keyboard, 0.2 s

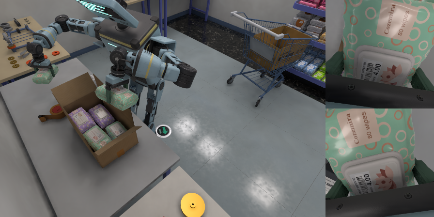R -864 886 1174, -5 100 -5, -100 -5 2, 95. L -231 670 706, -18 95 -24, -56 -30 -77, 97. Base. Camera 1098, -1 73 68, 100 1 0

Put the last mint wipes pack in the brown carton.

R> d39 r40 s32 k1 q13 j2 x4 L> x4
